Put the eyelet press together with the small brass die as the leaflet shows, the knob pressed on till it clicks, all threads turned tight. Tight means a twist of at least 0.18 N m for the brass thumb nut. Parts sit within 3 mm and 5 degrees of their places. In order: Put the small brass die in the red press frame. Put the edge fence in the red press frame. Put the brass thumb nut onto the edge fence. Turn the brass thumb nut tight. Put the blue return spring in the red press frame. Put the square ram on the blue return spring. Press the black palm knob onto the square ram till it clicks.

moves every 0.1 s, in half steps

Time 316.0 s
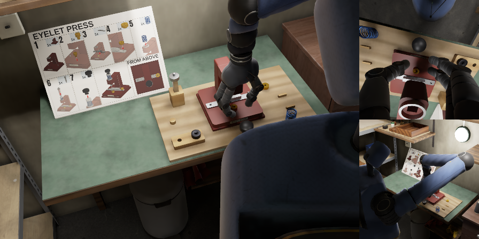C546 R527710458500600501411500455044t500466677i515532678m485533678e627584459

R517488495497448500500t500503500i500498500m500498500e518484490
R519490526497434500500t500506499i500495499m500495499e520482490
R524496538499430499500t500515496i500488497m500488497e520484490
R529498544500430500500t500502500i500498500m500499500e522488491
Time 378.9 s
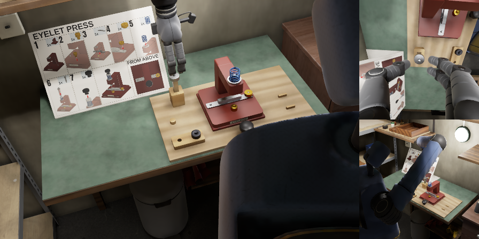C546 R476688490500600500527500404042t500467676i515531678m485531678e574568446

R499520499
R500538500
R500548500
R500542497
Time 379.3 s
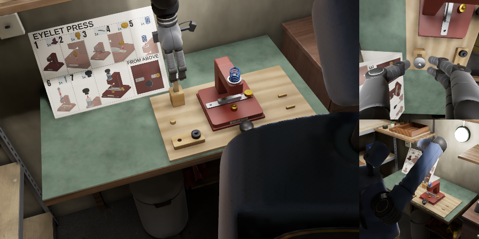C546 R476696490500600500527500404042t500467676i515531678m485531678e573573448

R500526497
R502512496
hold
hold
hold
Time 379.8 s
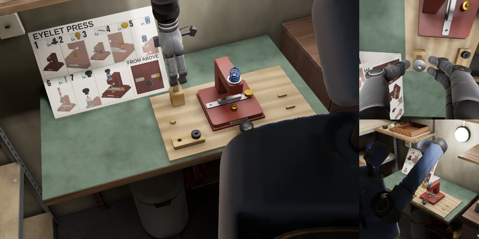C546 R477699490500600500527500404042t500467676i515531678m485531678e574575449

hold
Rt500505500i500495500m500496500
hold
Rt500505500i500495500m500496500
Rt500505500i500495500m500496500
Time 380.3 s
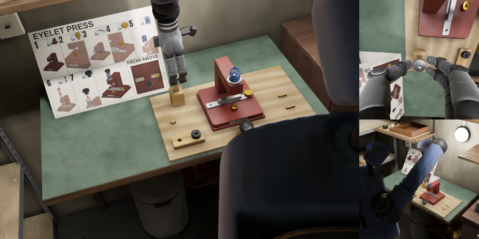C546 R476699490500600500527500404032t500472676i515526678m485527678e574575449

Rt500505500i500495500m500496500
Rt500505500i500495500m500496500
Rt500501500i500495500m500496500
Ri500499500m500499500
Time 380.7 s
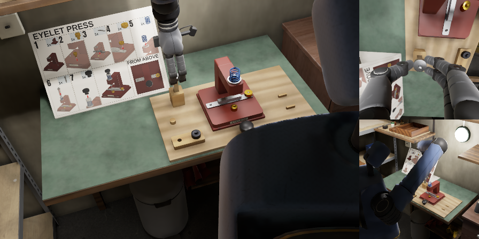C546 R476699490500600500527500404025t500475677i515522678m485524678e574575449

Rt500509497i500494498m500494498
Rt500519493i500488496m500488496
Rt500525489i500483493m500482493
Rt500523490
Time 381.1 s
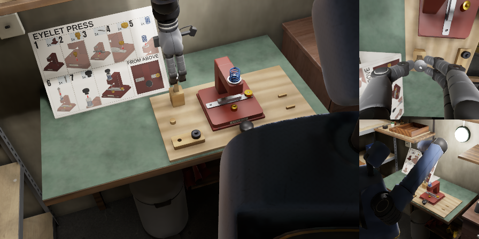C546 R476700490500600500527500404022t500478676i515520678m485524678e574575449

Rt500523490i500483493m500481493
Ri500483494
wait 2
R499484499
R499470499
R500444497
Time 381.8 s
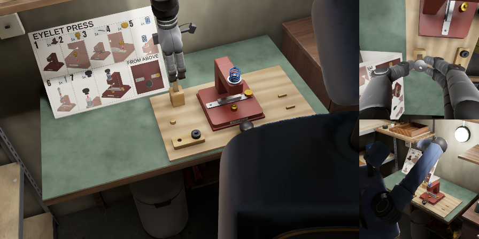C546 R476696490500600500527500404021t500478676i515520677m485524678e574574449

R504424496
R520412490e522450477
R538414482e541446479
R556418476e562446482
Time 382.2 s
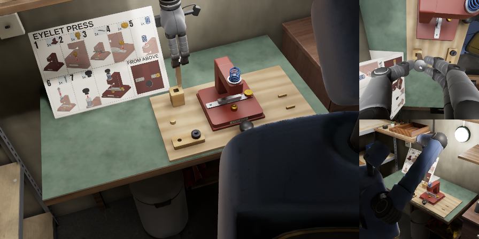C546 R481679488500600501527501404021t500478676i515520678m485524678e579564444

R568420471e575446481
R574420468e578448478
R572418467e575448473
R571418465e572450470
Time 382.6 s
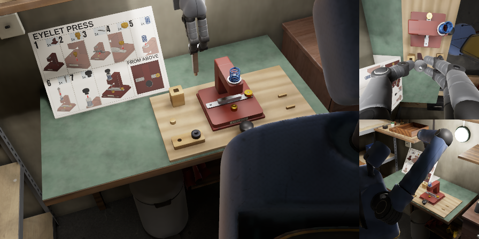C546 R495665483500600501527501404021t500478676i515520678m485524678e595552439

R572420467e572452467
R577426466497502500500e577456466
R578436464
R581456464499500499500
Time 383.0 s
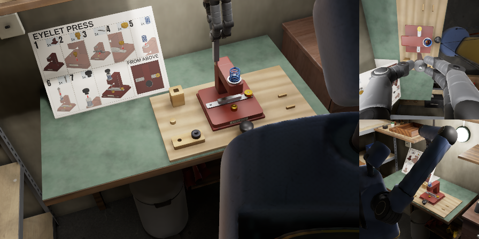C546 R513649475499600501526501403021t500478676i515520678m485524678e613542432

R575476467
R555496474
R531508483
R509508492
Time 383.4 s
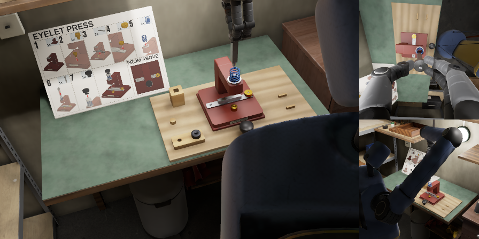C546 R523649471500600501526501404021t500478676i515520678m485524678e625541429

hold
R497496497
hold
hold
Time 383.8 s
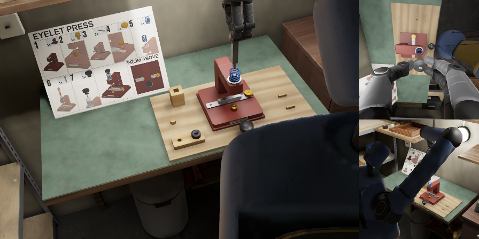C546 R523649471500600500526500404021t500478676i515520678m485524678e625541429

hold
hold
hold
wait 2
R494496497
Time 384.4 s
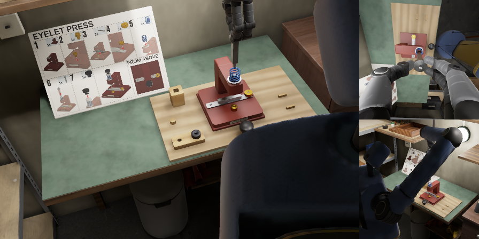C546 R523649471500600500526500404021t500478676i515520678m485524678e625541430

hold
R496498498
hold
hold
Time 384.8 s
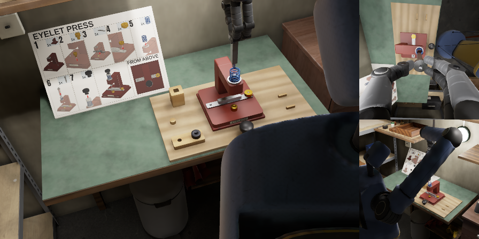C546 R523649471500600500526500404021t500478676i515520678m485524678e625541430

R497506497
R497520497
R499532499e501516516
R499538499e501518518
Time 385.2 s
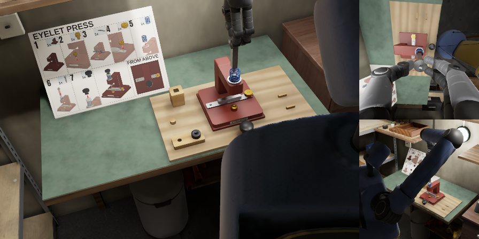C546 R523655471500600500526500403021t500478676i515520678m485524678e625543432

R500540497e502522520
R500540497e503524521
R500534497e503522519
R500526497e502516514
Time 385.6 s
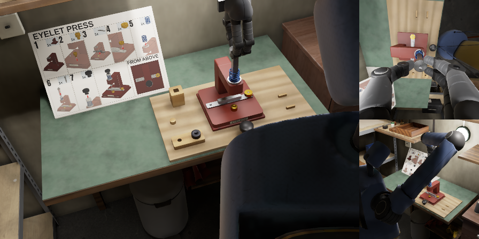C546 R524662471500600500526500403021t500478676i515520678m485524678e625547435

R497518497
R497512497
R497510497
R497510497t500522491m500480493
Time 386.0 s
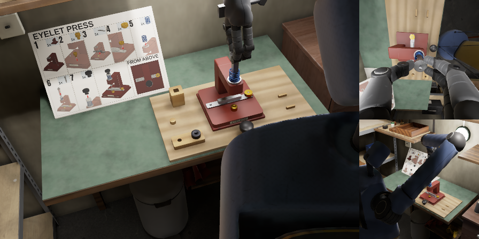C546 R524666471500600500526500404021t500478676i515520678m485524678e625549437

hold
hold
hold
R499508499
R499522499
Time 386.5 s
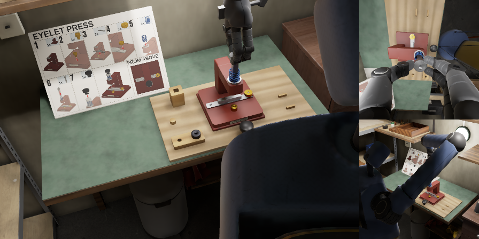C546 R524668471500600500526500404021t500478676i515520678m485524678e625550438

R499538499
R496544498
R497540497
R497528497
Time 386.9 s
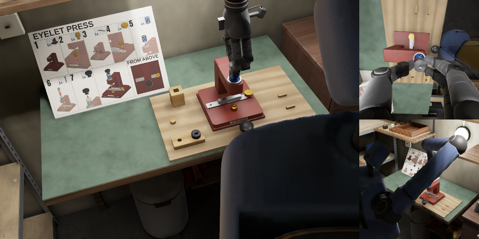C546 R524677471500600500526500404021t500478676i515520678m485524678e624555442

R499514496
hold
hold
hold
R499498499t500511496i500492497m500490497
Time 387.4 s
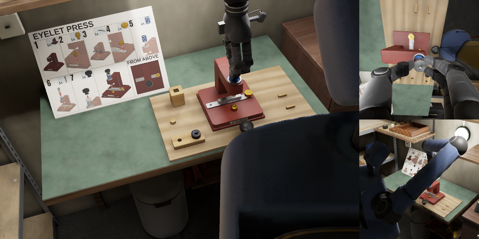C546 R524679471500600500526500404021t500478676i515520677m485523678e624556443

Rt500501500i500499500m500499500
Rt500499500i500501500m500501500
Rt500498500i500503500m500503500
R497498497t500497500i500504500m500504500
